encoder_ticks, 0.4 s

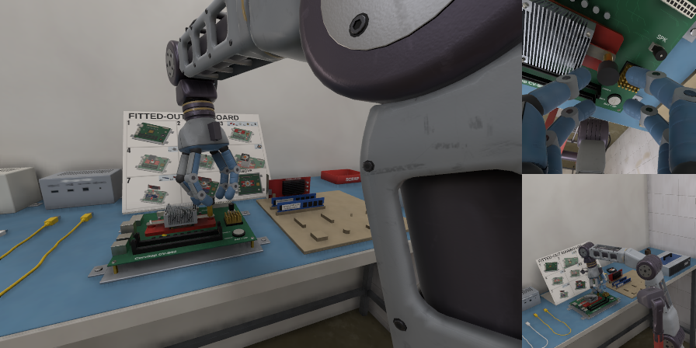R joints -18 10 79 -2 103 81, 705 124 84, -18 -10 -98, 45 -89 1, 33, tips 19 -25 147, 18 24 147, -18 23 147, -18 -23 147. Torso joints 39. Base. Head -19 12. Camera 305 160 214, 92 -32 -22, -32 -95 0
1846,2160,2942,2022,3222,2969,33,19,-25,147,18,24,147,-18,23,147,-18,-23,147,39,0,0,2048,1833,2189

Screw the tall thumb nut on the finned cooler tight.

1808,2126,2986,1922,3138,2347,32,19,-24,147,18,24,147,-18,23,146,-18,-24,147,39,0,0,2048,1833,2190
